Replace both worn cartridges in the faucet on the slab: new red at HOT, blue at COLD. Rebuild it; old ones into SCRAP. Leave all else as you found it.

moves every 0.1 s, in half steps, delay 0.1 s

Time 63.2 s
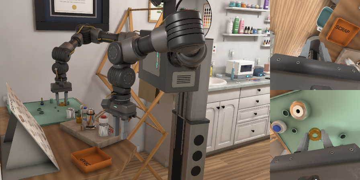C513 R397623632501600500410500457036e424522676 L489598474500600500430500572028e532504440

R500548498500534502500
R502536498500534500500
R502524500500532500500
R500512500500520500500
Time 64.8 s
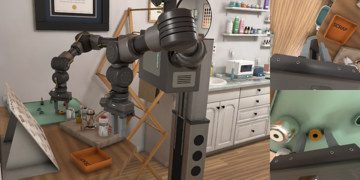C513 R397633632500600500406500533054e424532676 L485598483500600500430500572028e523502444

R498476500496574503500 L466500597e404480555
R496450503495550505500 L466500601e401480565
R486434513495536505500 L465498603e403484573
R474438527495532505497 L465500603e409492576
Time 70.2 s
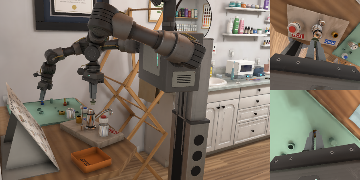C513 R354625675473596504515500599007e428537686 L453589560499600500430500572007e471497506

L506510393
L503520394
L501528396
L501534398e534518423
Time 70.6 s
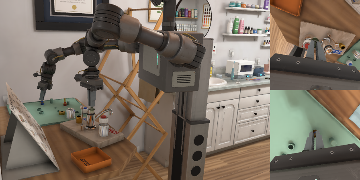C513 R354625675473596504515500599007e428537686 L454593538500600500430500572007e477500486

L502536400e536518427
L502536400e538524427
L502536400e539524433
L501538398
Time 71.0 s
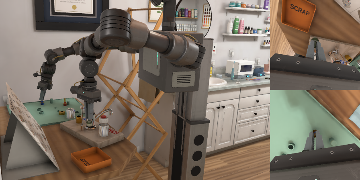C513 R353625674473596504515500599007e428537686 L454601517500600500430500572007e485505471

L502540400
L502544404
L502552415
L500560441
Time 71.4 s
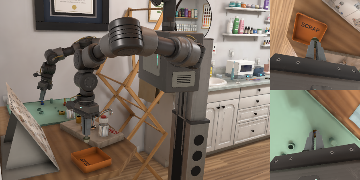C513 R354625674473596504515500599007e428537686 L454611497500600500430500572007e493512460

L501566469
L500562488
L500552498e490532504
L500538502e491522506
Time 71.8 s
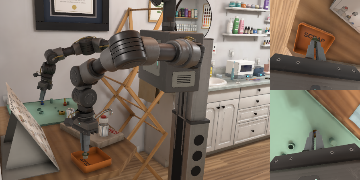C513 R353625675473596504515500599007e428537686 L454624493501600500430500572007e493521459

L500524502e495512505
R502500500e500496500 L502512500e498508502
L500502500
hold
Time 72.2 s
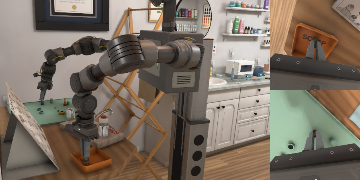C513 R353625674473596504515500599007e428536686 L454627493500600500430500572007e492522459

hold
hold
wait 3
L500500500500500500521
hold
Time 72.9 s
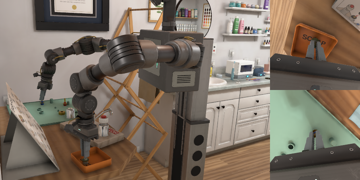C513 R354625674473596504515500599007e428536686 L454627493500600500430500572007e492523460

hold
hold
R500498500 L500498500
R500482500500498500500 L502476500
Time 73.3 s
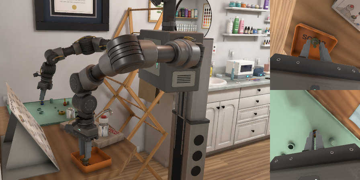C513 R354625674473596504515500599007e428536686 L454627493500600500430500572028e492523460

R502462500500496500500 L502448500
R505444495500494500500 L509426494
R511434490500492500500 L520414488
R529442467500492500500 L543418477
